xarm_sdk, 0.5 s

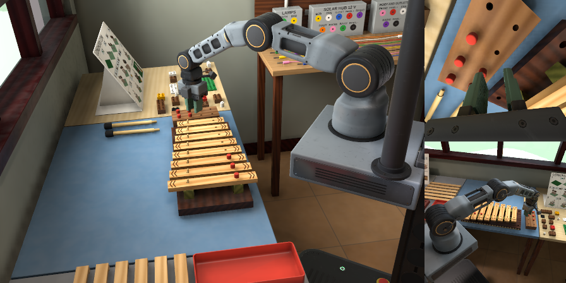R 668 -106 79, 0 -1 -100, -100 10 0, 26. Base. Camera -151 1102 805, 45 -73 -52, -86 -50 -5
arm.set_servo_cartesian([667.9, -106.3, 79.1, -179.9, -0.4, -95.6])
arm.set_gripper_position(237)
base.move(0.0, 0.0, 0.0)

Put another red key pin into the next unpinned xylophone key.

arm.set_servo_cartesian([667.9, -106.0, 79.1, -179.9, -0.4, -95.7])
base.move(18.9, 0.0, 0.0)
